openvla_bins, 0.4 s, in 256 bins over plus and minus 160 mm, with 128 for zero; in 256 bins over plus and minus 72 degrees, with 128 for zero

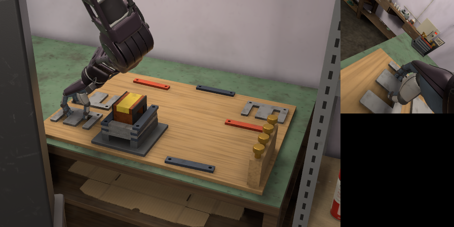R -256 2 1316, -1 86 51, -93 -19 30, 34, tips 12 16 104, 19 63 105, 6 62 105, -8 34 49, -18 34 44. Base. Camera 700, 1 -86 -51

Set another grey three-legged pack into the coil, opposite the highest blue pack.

129 119 123 128 127 127 61 128 128 128 128 128 128 128 128 128 128 129 127 128 128 127 128 128 128
